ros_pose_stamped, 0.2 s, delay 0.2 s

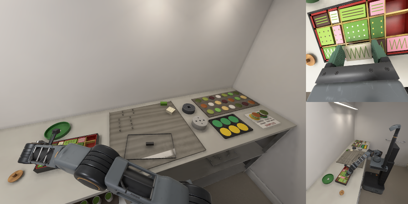R 498 513 82, 51 -2 -86, -5 -100 -1, 71. Base. Head -18 37. Camera 23 140 682, 76 -25 -60, -31 -95 0
pose: {position: {x: 0.4976, y: 0.5131, z: 0.0815}, orientation: {x: 0.964, y: -0.027, z: 0.265, w: 0.002}}
gripper: {position: 0.0710}
base: {forward: 0.0000, left: 0.0000, turn_left: 0.000}
head: {pan: -0.314, tilt: 0.646}

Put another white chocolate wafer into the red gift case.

pose: {position: {x: 0.4973, y: 0.5126, z: 0.0666}, orientation: {x: 0.964, y: -0.027, z: 0.265, w: 0.002}}
gripper: {position: 0.0691}
